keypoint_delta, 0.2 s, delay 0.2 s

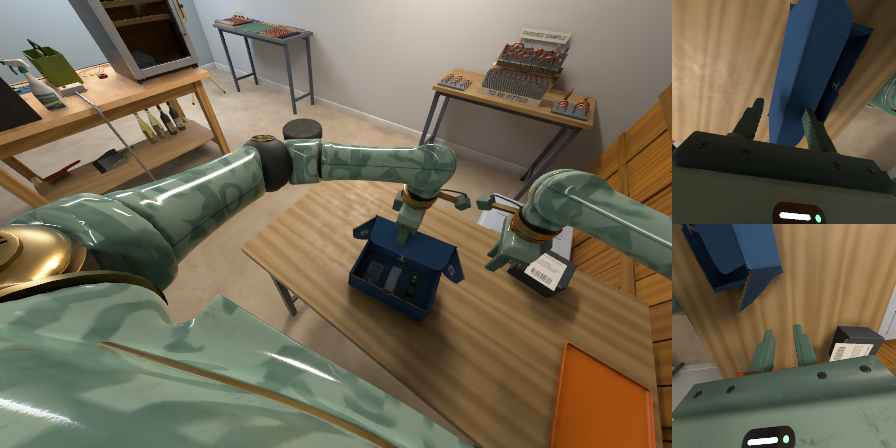R 359 451 257, 2 100 3, 51 -4 86, 26. L 177 455 346, 4 100 8, -47 9 -88, 55. Base. Camera 663, 0 78 63, 100 0 0

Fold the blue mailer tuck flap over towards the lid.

R500503501500501503500500503 L502518505511498521490501481 B500500500
